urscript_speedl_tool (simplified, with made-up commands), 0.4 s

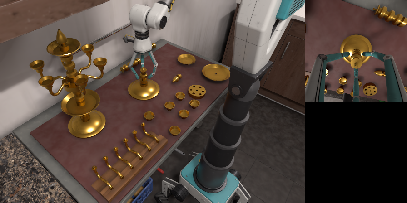R -40 683 870, 0 100 0, 81 0 58, 47, tips 0 -30 199, 26 15 199, -25 15 199. Base. Camera 791, 0 70 71, 100 -1 0

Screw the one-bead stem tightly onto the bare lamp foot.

speedl(in_tool([0.000, 0.000, 0.000, 0.00, 0.00, 0.00]), a=5)
rq_move(198)
set_thumb([0.000, 0.008, 0.000])
set_index([-0.008, -0.005, 0.000])
set_middle([0.010, -0.007, 0.000])
set_base([0.000, 0.000, 0.000])
